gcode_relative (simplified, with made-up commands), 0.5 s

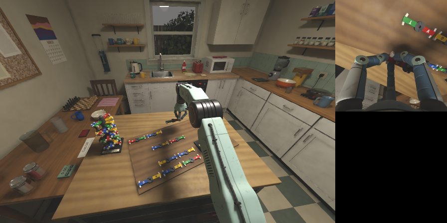R 632 -203 1034, 1 -1 -100, 14 99 0, 14, tips 0 -15 144, 13 7 144, -13 7 144. Base. Head -25 35. Camera 51 173 1573, 75 -35 -57, -42 -91 0

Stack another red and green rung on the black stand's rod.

G91 G1 X-109.0 Y-42.4 Z112.1 A0.0 B-0.3 C-24.9 S0.0
